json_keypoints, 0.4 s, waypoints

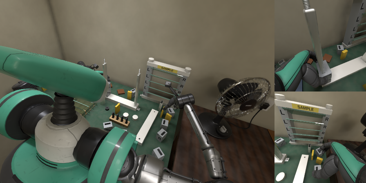R 521 -302 200, 15 40 -90, 94 -34 0, 68, tips 15 5 125, 24 88 126, 7 88 126, -10 40 66, -21 39 60. L 608 195 122, 0 -48 -88, -100 2 0, 48, tips 15 -11 125, 24 -74 126, 7 -74 125, -10 -43 56, -22 -42 51. Base. Camera -83 -297 721, 75 25 -62, 39 -92 10
{"right": {"points": [502.9, -350.3, 308.7, 479.4, -286.5, 200.4, 562.4, -317.0, 200.5], "thumb": [15.0, 5.0, 124.8], "index": [24.2, 88.4, 125.6], "middle": [6.5, 88.3, 125.6], "ring": [-9.8, 40.2, 65.8], "little": [-21.4, 39.0, 59.6]}, "left": {"points": [608.5, 252.1, 227.2, 573.9, 195.2, 121.7, 642.1, 193.9, 122.0], "thumb": [15.5, -11.0, 124.6], "index": [24.1, -74.5, 125.5], "middle": [6.7, -74.0, 125.3], "ring": [-10.0, -43.3, 55.7], "little": [-21.9, -41.7, 50.9]}, "base": [0.0, 0.0, 0.000]}

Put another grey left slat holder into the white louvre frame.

{"right": {"points": [503.1, -350.3, 308.6, 479.3, -286.4, 200.2, 562.8, -317.1, 200.4], "thumb": [15.1, 4.4, 124.7], "index": [24.1, 88.8, 125.6], "middle": [6.5, 88.7, 125.6], "little": [-20.7, 39.1, 59.1]}, "left": {"points": [608.7, 251.9, 226.5, 566.5, 195.0, 121.1, 649.7, 193.6, 121.4], "thumb": [15.4, -4.4, 124.5], "index": [24.1, -85.2, 125.5], "middle": [6.7, -85.2, 125.4], "ring": [-10.0, -41.8, 59.7], "little": [-21.4, -40.2, 53.9]}}
